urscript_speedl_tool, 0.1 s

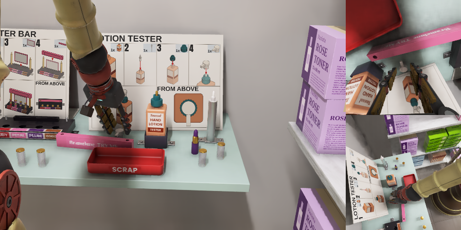R -149 445 977, 15 87 48, -93 -4 37, 42. Camera 487, 1 38 92, 100 -2 0

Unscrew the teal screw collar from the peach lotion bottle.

speedl(in_tool([-0.057, 0.001, -0.141, 0.05, 0.21, 1.24]), a=5)
rq_move(163)
